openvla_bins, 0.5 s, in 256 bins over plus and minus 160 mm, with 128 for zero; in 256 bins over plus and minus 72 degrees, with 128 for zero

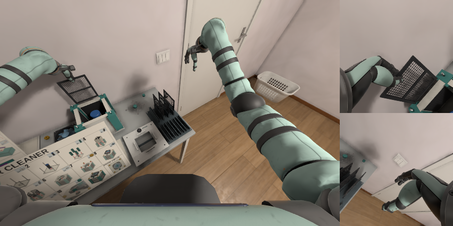R 107 -249 608, 1 61 79, -40 -73 56, 64, tips 13 1 104, 18 77 106, 4 78 105. L -514 -174 617, -7 53 84, 44 77 -45, 0, tips 14 -35 104, 17 -44 105, 4 -43 105. Base. Head 0 52. Camera 707, 0 -61 -79

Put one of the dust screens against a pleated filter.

128 128 128 128 128 128 203 128 128 128 128 128 128 128 128 128 128 132 135 128 128 128 0 128 128 128 128 128 128 128 128 128 128 128 128 128 128
